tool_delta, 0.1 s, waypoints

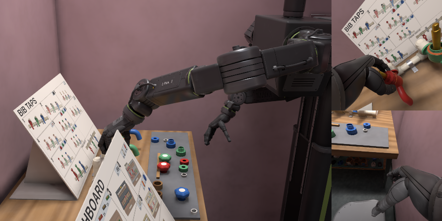R 231 594 1327, 8 84 -53, -88 31 36, 81, tips 13 -10 103, 18 89 104, 3 90 105, -11 90 102, -24 88 86. L -133 452 921, 2 100 1, 100 -2 9, 36, tips 12 -15 105, 20 -64 106, 6 -63 105, -9 -34 54, -18 -33 49. Camera 570, 1 33 94, 100 -3 0

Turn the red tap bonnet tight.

R500500500500500500500 L501499499502500415493t500499500i500507499m500505500r500500502l500500501
